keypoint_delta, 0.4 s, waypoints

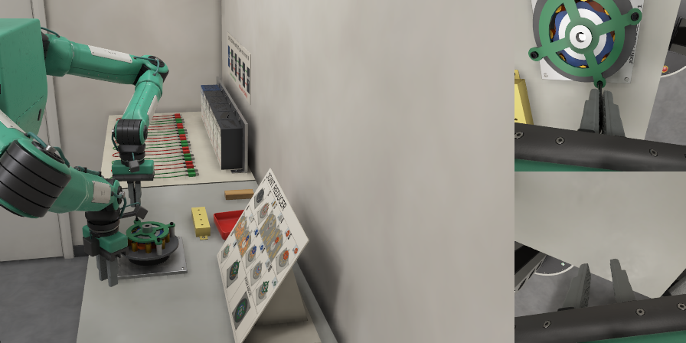R -334 722 1157, -1 100 0, 74 1 -67, 26. L -338 694 1513, 0 100 0, -100 0 -7, 5. Base. Camera 843, 0 37 93, 100 -1 0

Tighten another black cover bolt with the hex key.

R500500500500500500500500500 L499501499510499519487499484 B500500500
